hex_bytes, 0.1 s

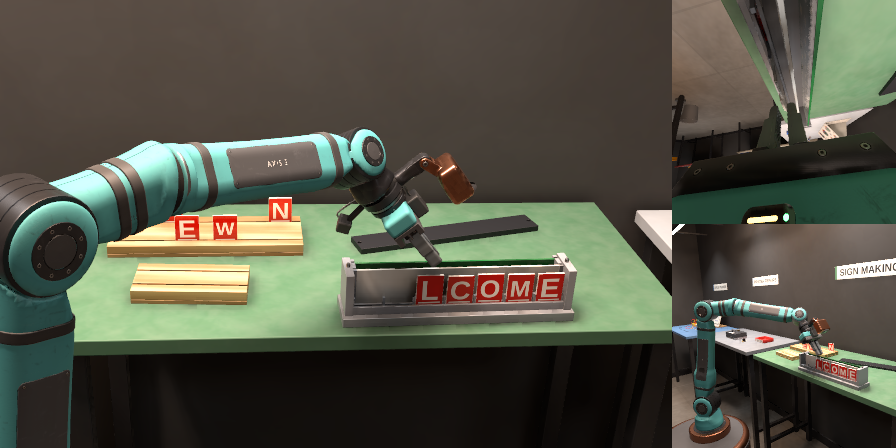R 182 702 1361, 62 78 7, -11 0 99, 11. Base. Camera 826, 1 43 90, 100 -3 0

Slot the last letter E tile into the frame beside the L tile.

89E888767814804812C86800800800
